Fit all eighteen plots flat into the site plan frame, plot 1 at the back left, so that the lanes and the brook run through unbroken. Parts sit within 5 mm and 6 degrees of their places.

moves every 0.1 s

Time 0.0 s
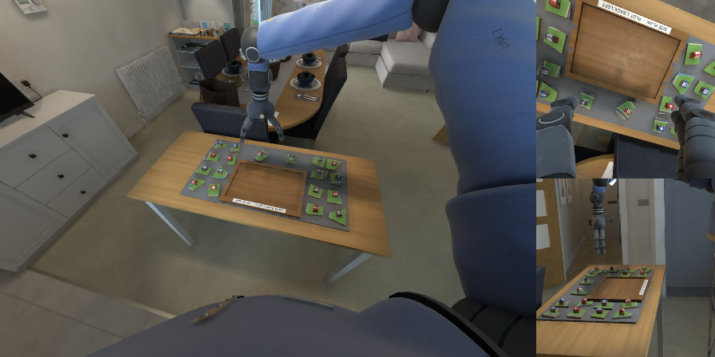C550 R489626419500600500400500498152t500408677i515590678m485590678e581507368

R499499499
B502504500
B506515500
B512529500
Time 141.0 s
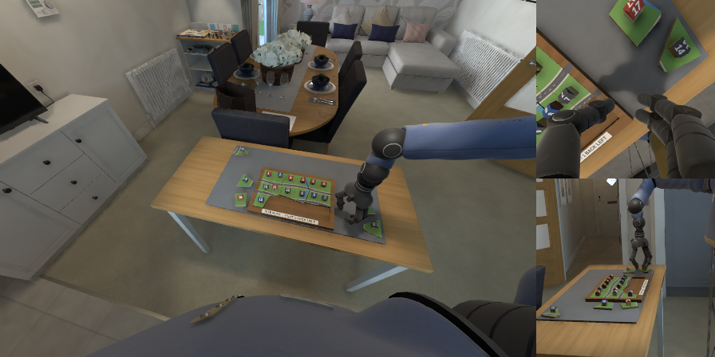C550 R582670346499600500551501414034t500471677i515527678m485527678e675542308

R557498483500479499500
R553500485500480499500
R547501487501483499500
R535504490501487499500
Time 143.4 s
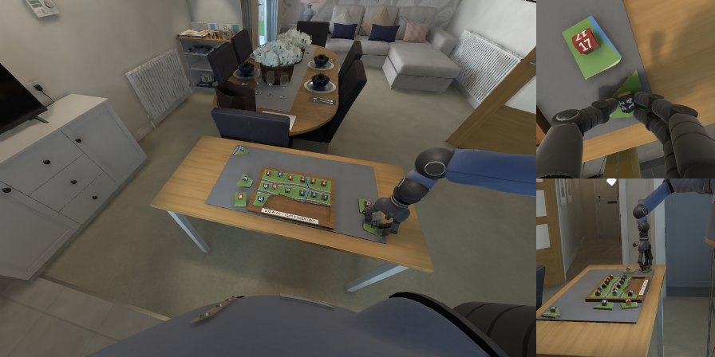C550 R612680338500600500579500439024t500476677i515522678m485524679e689551276

Rt500504499i500497499m500497499
Rt500511496i500492497m500491497
Rt500512495i500491497m500491497
R499498499t500510496m500493498
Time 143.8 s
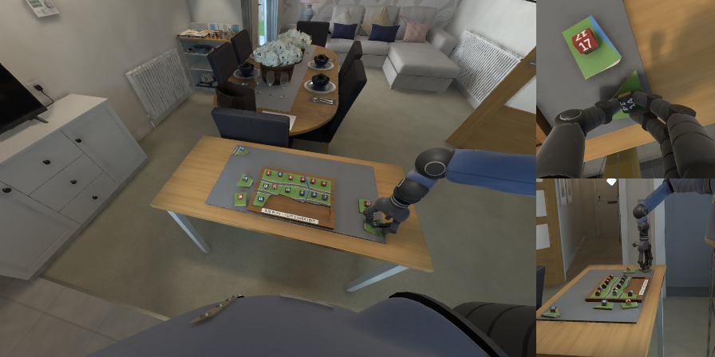C550 R612680338500600500579500439015t500481676i515520678m485517677e689551276

R499493499i500490497
R499487499t500506498i500489497
R498480499500501500500i500490497m500499500
R495475500t500505498i500492497m500500501
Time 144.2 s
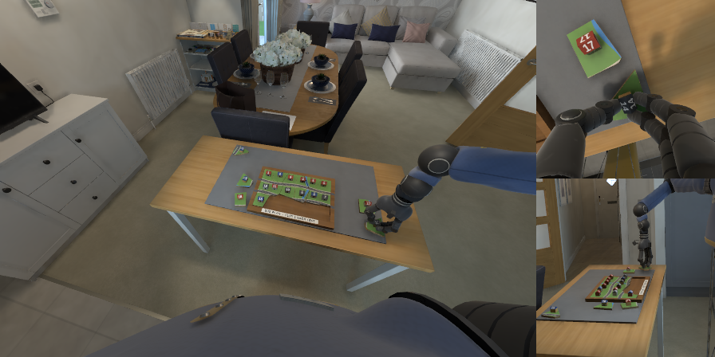C550 R611675337500600500579500438012t500483675i515520678m485513676e689550274

R486474503501505500500t500504499i500493498
R474478506501510500500t500503499m500501500
R460486511501516499500i500494499e486487544
R448493514501520499500t500502499m500502500e478486561
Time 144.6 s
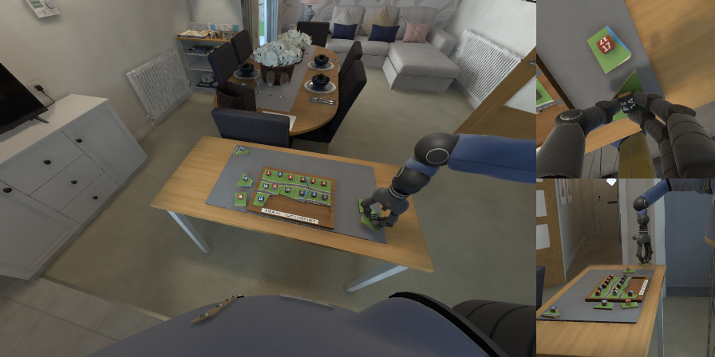C550 R602667340500600502569501428013t500482676i515521678m485514676e686547284

R443497516502522499500t500501500i500495499e472488567
R443498514502522500500i500495498e468493564
R443497513502522500500i500494498m500502501e464493563
R443499513502523500500m500501501
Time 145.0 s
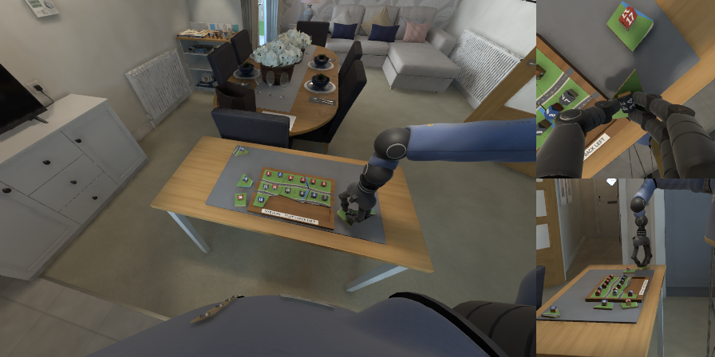C550 R578667346502600504543502410015t500481676i515520678m485516677e672542314

R444498514502523499500i500495498
R445498514502522499500e451496558
R445499513502521499500i500496499m500501500
R444499514502522499500t500502500
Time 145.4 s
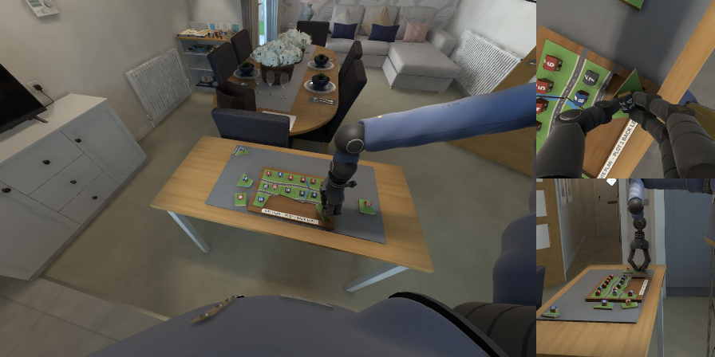C550 R558667352505600505516504401015t500481677i515519678m485517678e649540340

R443499515502523499500i500497499e439499548
R441498515502523499500
R440498515502523498500t500502499
R441498515501523498500t500501499i500497499m500501500
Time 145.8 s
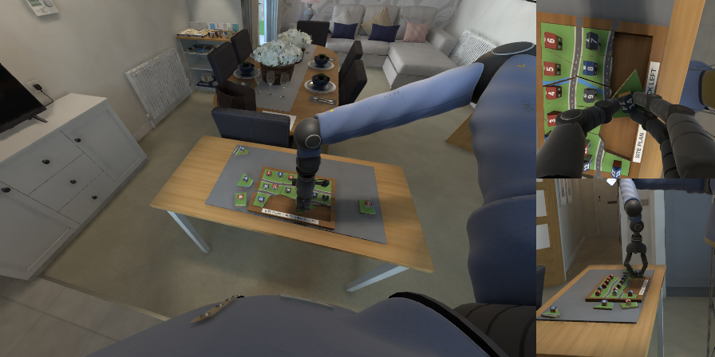C550 R534666358509599505483507402016t500480677i515520678m485517677e621540360

R442500514501523498500e439506529
R446502513501522499500e437495524
R452505511501519499500t500504499i500496499m500499500e437480519
R461507510501515499500t500506498i500494498m500497499e444475513
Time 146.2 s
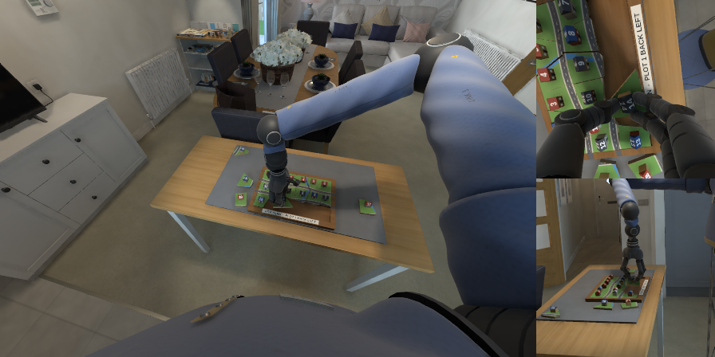C550 R509668365514599502450509414017t500480677i515520678m485518678e593537371

R472511506501510499500e462491508
R485507504501506500500e483502504
R494505501t500503499i500495498
Rm500501500
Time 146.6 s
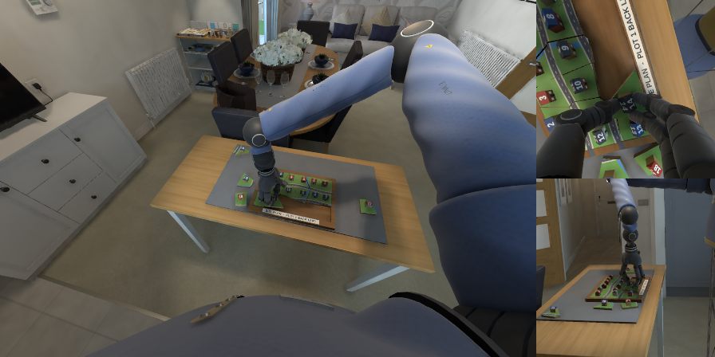C550 R502671367515599501441510420014t500481676i515520678m485516677e583534374

R499500499t500502500i500495499
hold
Rt500503499
R499499499500501500500t500503499
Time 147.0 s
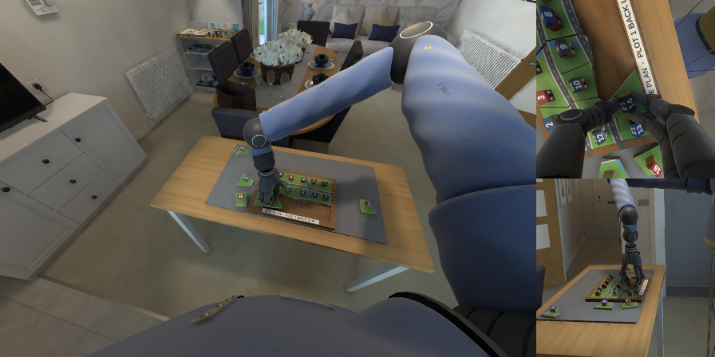C550 R502672367515599501442510419015t500480677i515520679m485517677e582534374

R500500499500502501500t500502499i500496499m500501501
R501502500i500497499
R501505500t500501500m500501501
R499506499
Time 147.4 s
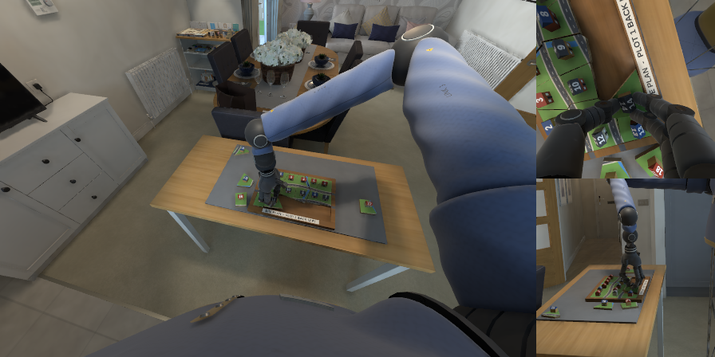C550 R502673367514599501440509421016t500480677i515520679m485518678e584536374

R498504498m500501500
R497502497i500498499
R498500497500500501500
R499501497500500503500
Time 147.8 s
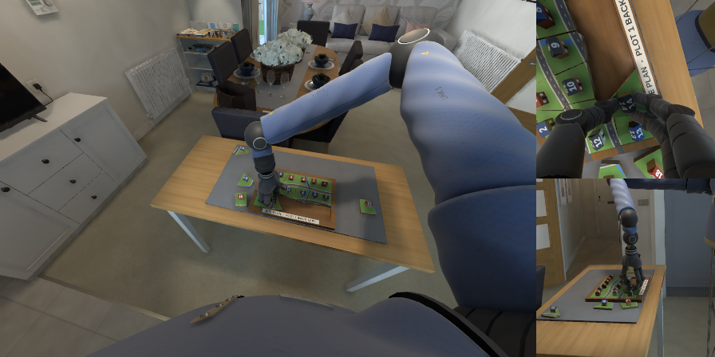C550 R501675366513599501440509421017t500480677i515520679m485518678e584537374

R501502499500500507500t500501499
R503504499499500510500
R504504499499500510500
R502502500499500508500t500503499i500497499m500499500
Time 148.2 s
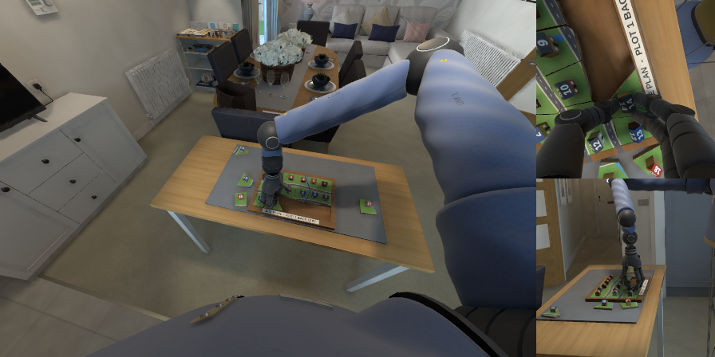C550 R502677366502600500439501420017t500480677i515520678m485519678e596541371

R499500500t500505498i500495498m500497499
R497500500t500506498
R497502499
R499502499t500504499i500495499
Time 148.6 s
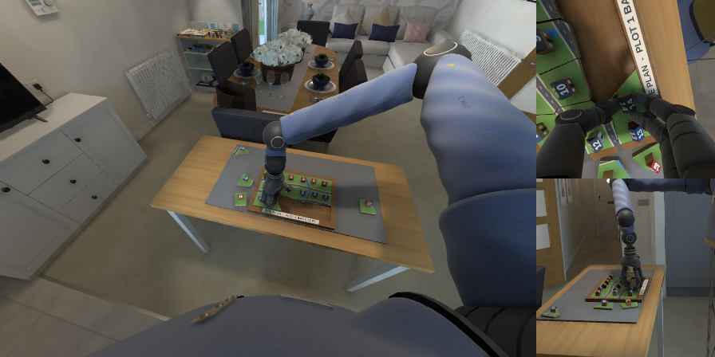C550 R502677367498600499440498420014t500481676i515519678m485516677e599542370

R500501499
hold
Rt500503499
Rt500502499i500496498m500501500
Rt500501499i500498499
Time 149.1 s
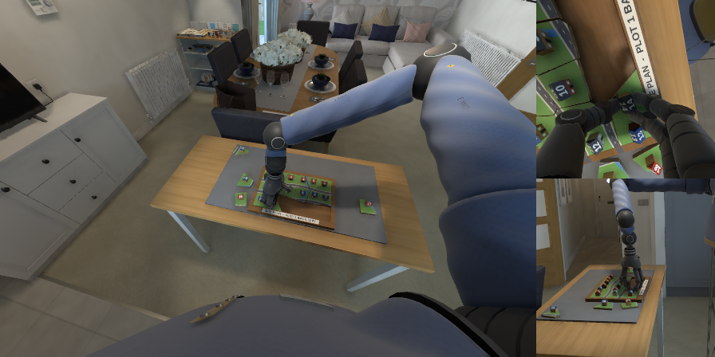C550 R502678367498600499439498420014t500481676i515519678m485516677e600543370

R499498499t500501500i500499500m500500501
Rt500499500i500501500m500501500
R499497499t500498500i500503500m500502500
Rt500496500i500504500m500504500
